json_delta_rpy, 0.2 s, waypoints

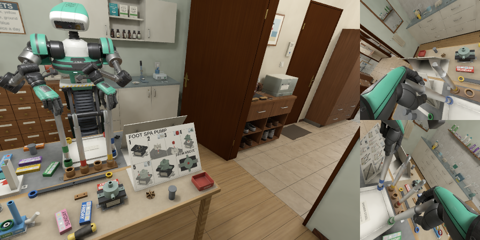R 565 -142 358, 0 1 -100, 82 57 1, 20, tips 15 28 124, 24 64 125, 5 61 125, -10 43 56, -22 42 51. L 564 106 356, 0 0 -100, -71 -70 0, 20, tips 15 -28 124, 24 -64 125, 6 -62 125, -10 -43 56, -22 -42 51. Base. Camera 1572 -29 772, -77 46 -44, 48 87 8

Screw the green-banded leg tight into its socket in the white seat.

{"right": {"position": {"x": 0.3, "y": 0.0, "z": -1.4}, "grip": 0.05, "thumb": {"thumb_x": 2.3, "thumb_y": 21.2, "thumb_z": -6.7}, "index": {"index_x": -1.6, "index_y": -10.7, "index_z": -3.1}, "middle": {"middle_x": 0.0, "middle_y": -10.1, "middle_z": -4.2}, "ring": {"ring_x": -0.3, "ring_y": -0.5, "ring_z": 0.4}, "little": {"little_x": 0.4, "little_y": 0.0, "little_z": 0.1}}, "left": {"position": {"x": 0.8, "y": -1.1, "z": -2.4}, "rotation": {"roll": -0.4, "pitch": -0.2, "yaw": 0.0}, "grip": 0.05, "thumb": {"thumb_x": 1.4, "thumb_y": -21.8, "thumb_z": -6.9}, "index": {"index_x": -1.8, "index_y": 10.7, "index_z": -3.2}, "middle": {"middle_x": -0.2, "middle_y": 11.6, "middle_z": -4.9}, "ring": {"ring_x": -0.1, "ring_y": -0.2, "ring_z": 0.0}, "little": {"little_x": 0.3, "little_y": 0.0, "little_z": -0.1}}, "base": {"forward": 0.1, "left": -0.2, "turn_left": 0.0}}
